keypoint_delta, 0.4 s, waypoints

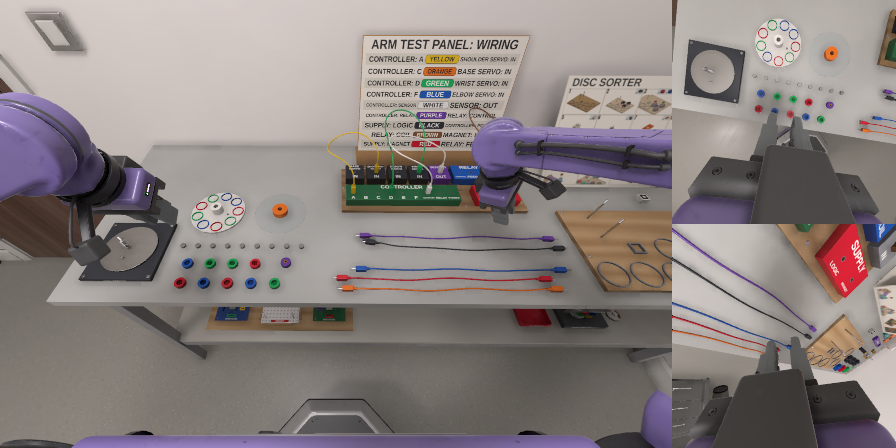R 373 466 397, 46 89 1, 56 -31 77, 21. L -291 350 296, 0 93 37, 100 0 0, 21. Head 0 52. Camera 595, 0 78 62, 100 0 0

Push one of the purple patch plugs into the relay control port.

R556537509574446473547460489 L500500500
